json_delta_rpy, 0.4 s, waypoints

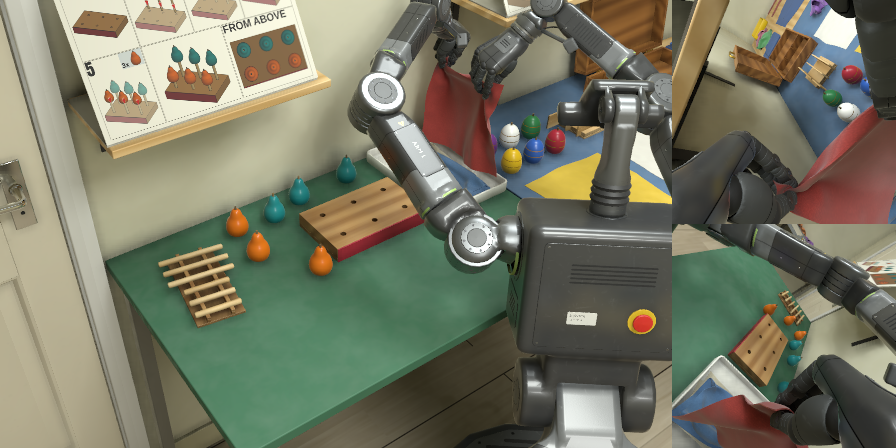R 532 175 262, 22 19 -96, -64 77 0, 0, tips 16 42 125, 21 53 126, 4 49 126, -12 47 121, -28 48 110. L 683 260 251, 25 20 -95, -63 78 0, 0, tips 15 -40 123, 22 -53 126, 4 -51 125, -13 -47 122, -27 -49 109. Base. Camera -990 395 1083, 78 6 -62, 7 -100 0

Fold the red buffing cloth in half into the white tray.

{"right": {"position": {"x": 1.9, "y": -3.6, "z": -0.9}, "rotation": {"roll": 0.0, "pitch": -0.1, "yaw": -0.1}, "grip": 0.01, "thumb": {"thumb_x": 1.6, "thumb_y": 22.0, "thumb_z": -9.2}, "index": {"index_x": -1.3, "index_y": -13.6, "index_z": -5.3}, "middle": {"middle_x": 0.8, "middle_y": -7.2, "middle_z": -3.9}, "ring": {"ring_x": 0.0, "ring_y": -0.2, "ring_z": -0.1}, "little": {"little_x": 0.0, "little_y": 0.8, "little_z": 0.0}}, "left": {"position": {"x": 3.4, "y": -2.4, "z": -3.9}, "rotation": {"roll": 0.0, "pitch": -0.1, "yaw": 0.0}, "thumb": {"thumb_x": 2.0, "thumb_y": -17.1, "thumb_z": -7.0}, "index": {"index_x": -1.7, "index_y": 13.2, "index_z": -5.3}, "middle": {"middle_x": 0.4, "middle_y": 4.3, "middle_z": -2.2}, "ring": {"ring_x": 0.0, "ring_y": -0.8, "ring_z": 0.0}, "little": {"little_x": 0.1, "little_y": 0.0, "little_z": 0.0}}}
